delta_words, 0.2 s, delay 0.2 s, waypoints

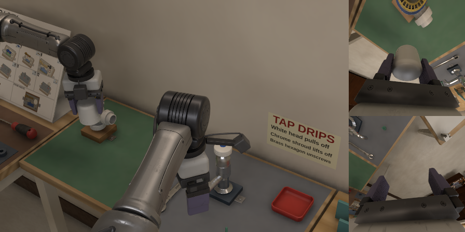R -16 697 697, 0 100 0, 29 0 -96, 94. L -288 820 1146, 1 100 0, 100 -1 -3, 58. Base. Camera 1003, -4 60 80, 100 6 0

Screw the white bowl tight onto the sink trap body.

R up 1 L left 7 up 38 away 82 ccw 44 close 7 B500500500
